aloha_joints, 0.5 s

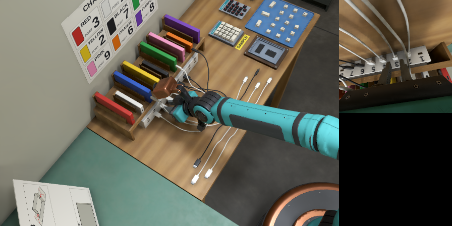R joints 5 1 118 7 11 -7, 788 -60 56, 76 -5 -65, 6 100 0, 23. Camera 380 472 1199, 30 -39 -87, -86 -51 -6
[0.090, 0.020, 2.061, 0.114, 0.201, -0.129, 0.21]

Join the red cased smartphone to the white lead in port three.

[0.130, -0.131, 2.065, -0.144, 0.364, 0.287, 0.16]
